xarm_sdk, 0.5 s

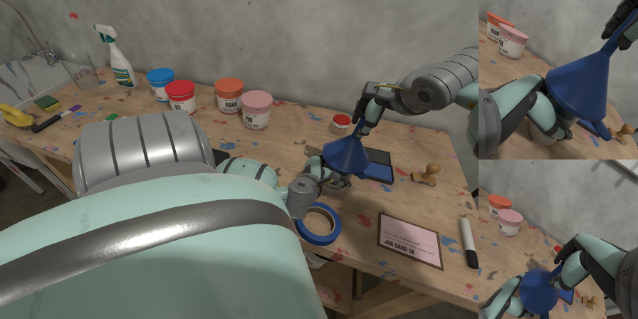R 484 328 231, 1 15 -99, 61 78 13, 30, tips 15 24 125, 21 69 126, 4 70 125, -12 70 122. L 488 329 68, 87 -16 -46, -18 -98 1, 69, tips 15 -2 125, 21 -85 125, 4 -87 125, -12 -87 122. Camera 81 73 544, 26 63 -73, 92 -40 -1
right.set_servo_cartesian([483.8, 327.8, 231.3, 172.6, -4.7, 142.5])
right.set_gripper_position(267)
right.move_thumb(14.6, 24.0, 124.6)
right.move_index(21.5, 68.7, 125.6)
right.move_middle(4.3, 69.6, 125.0)
right.move_ring(-12.5, 70.0, 121.8)
left.set_servo_cartesian([488.0, 329.3, 68.1, 179.2, -62.8, -9.8])
left.set_gripper_position(611)
left.move_thumb(14.9, -2.2, 124.6)
left.move_index(21.0, -85.3, 125.4)
left.move_middle(4.3, -87.2, 125.3)
left.move_ring(-12.4, -87.3, 121.7)

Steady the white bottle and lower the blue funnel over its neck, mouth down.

right.set_servo_cartesian([483.8, 327.9, 231.3, 172.6, -4.7, 142.5])
right.move_thumb(14.8, 23.9, 124.6)
right.move_index(21.4, 68.8, 125.6)
right.move_middle(4.3, 69.7, 125.0)
right.move_ring(-12.4, 70.0, 121.7)
left.set_servo_cartesian([488.0, 329.5, 68.1, 179.3, -62.8, -9.8])
left.set_gripper_position(465)
left.move_thumb(15.9, -14.2, 125.3)
left.move_index(21.0, -78.3, 125.4)
left.move_middle(4.3, -83.9, 125.2)
left.move_ring(-12.4, -84.8, 121.6)
